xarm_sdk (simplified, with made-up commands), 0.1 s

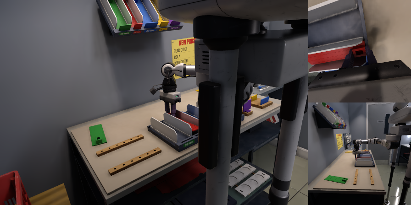R 617 -89 64, -6 8 -99, 100 1 -6, 34. Base. Camera -126 440 484, 80 -48 -36, -54 -84 -9
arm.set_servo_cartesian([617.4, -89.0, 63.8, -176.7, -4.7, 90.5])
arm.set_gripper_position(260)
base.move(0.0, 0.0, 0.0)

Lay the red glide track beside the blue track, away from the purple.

arm.set_servo_cartesian([617.3, -89.7, 56.3, -176.7, -4.7, 90.5])
arm.set_gripper_position(2)
base.move(0.0, 0.1, 0.0)
